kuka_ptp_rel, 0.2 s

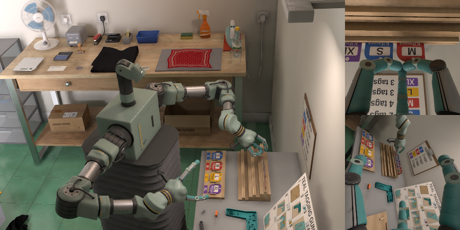R joints -25 100 11 124 -6 39 132, 404 -220 277, 31 93 -20, 89 -21 40, 142, tips 0 -82 147, 71 41 147, -71 41 147. L joints 76 45 -86 119 68 -109 65, 583 241 112, 67 20 -71, -59 73 -35, 5, tips 0 9 133, 9 -5 133, -10 -6 147. Torso joints 353. Base. Camera 875 -1336 1383, -36 75 -55, 92 38 -8

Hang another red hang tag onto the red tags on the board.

L: PTP_REL {A1 -1.37, A2 -0.20, A3 -0.30, A4 -0.76, A5 -2.05, A6 1.20, A7 -0.34}
L: GRIP(4.7)
